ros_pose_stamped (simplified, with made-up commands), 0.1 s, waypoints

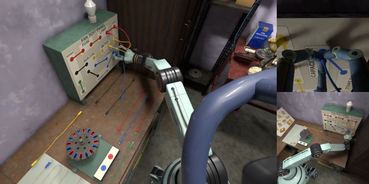R 666 -486 195, 100 7 -6, -8 50 -86, 6, tips 0 -10 130, 11 3 133, -11 4 133. Base. Camera 141 236 852, 26 -58 -77, -88 -46 5
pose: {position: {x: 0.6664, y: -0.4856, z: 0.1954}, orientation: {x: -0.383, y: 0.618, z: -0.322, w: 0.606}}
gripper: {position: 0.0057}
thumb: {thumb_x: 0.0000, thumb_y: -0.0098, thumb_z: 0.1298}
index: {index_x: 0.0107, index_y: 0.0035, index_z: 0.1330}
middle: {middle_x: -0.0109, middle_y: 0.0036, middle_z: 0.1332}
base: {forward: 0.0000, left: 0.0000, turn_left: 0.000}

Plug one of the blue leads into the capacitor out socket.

pose: {position: {x: 0.6682, y: -0.4850, z: 0.1953}, orientation: {x: -0.384, y: 0.619, z: -0.322, w: 0.605}}
gripper: {position: 0.0129}
thumb: {thumb_x: 0.0000, thumb_y: -0.0145, thumb_z: 0.1299}
index: {index_x: 0.0145, index_y: 0.0059, index_z: 0.1332}
middle: {middle_x: -0.0145, middle_y: 0.0060, middle_z: 0.1333}
base: {forward: -0.0002, left: 0.0001, turn_left: 0.000}
